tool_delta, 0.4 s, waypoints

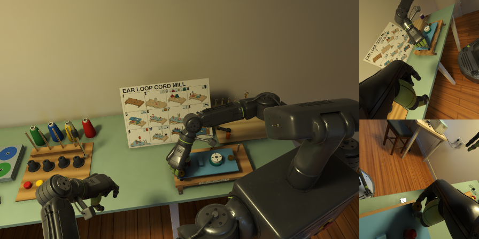R -21 913 597, 0 100 1, -59 1 -81, 9, tips 14 30 124, 15 62 125, 6 44 68, -10 40 60, -21 40 54. L -253 774 404, 1 100 0, -61 0 -79, 25, tips 15 -19 125, 15 -74 125, 7 -44 74, -10 -41 66, -21 -39 60. Base. Camera 1770, -2 71 70, 100 3 0

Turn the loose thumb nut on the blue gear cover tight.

R501501500500500567491t503514496i503485495m500500496r500501496l500501497 L500501500500500500499t500500500i500500500m500500500r500500499l499500500 B500500500
